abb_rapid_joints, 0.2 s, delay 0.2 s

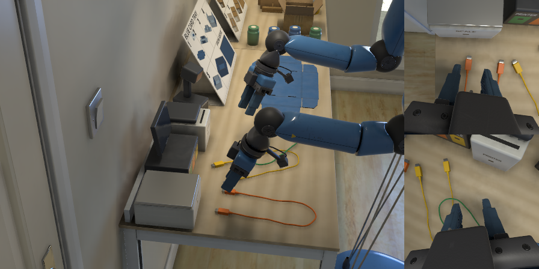R joints -5 5 98 11 -80 -27, 544 -131 143, 35 23 -91, 53 -85 0, 37. L joints 0 5 93 4 -73 -9, 559 203 113, 41 -6 -91, -14 -99 0, 37. Torso joints 806. Base. Camera 451 1416 1069, 12 -82 -55, -99 -15 0
T_ROB_R: MoveAbsJ [-5.0,5.0,97.5,11.3,-80.4,-27.0], vmax, fine, tool0;
T_ROB_R: g_MoveTo 37.0;
T_ROB_L: MoveAbsJ [0.1,4.7,92.6,3.6,-72.8,-8.7], vmax, fine, tool0;
T_ROB_L: g_MoveTo 36.9;
Set_torso [806.5];
Set_base [0.0,0.0,0.0];

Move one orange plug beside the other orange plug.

T_ROB_R: MoveAbsJ [-5.1,5.1,98.5,11.3,-81.5,-26.6], vmax, fine, tool0;
T_ROB_L: MoveAbsJ [0.2,4.8,93.6,3.6,-73.9,-8.7], vmax, fine, tool0;
Set_torso [766.5];
Set_base [-0.1,0.0,0.0];
